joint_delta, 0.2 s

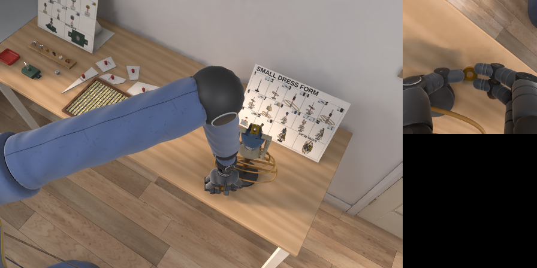R joints 6 104 -83 97 -12 6 19, 154 -892 785, 0 0 -100, 33 94 0, 15, tips 0 -21 158, 15 16 160, -15 17 160. Torso joints 857. Base. Camera -326 -639 2087, 50 -17 -85, -32 -95 0

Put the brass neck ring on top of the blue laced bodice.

R501519502515497505506485t500504499i500497499m500496498 B500500500
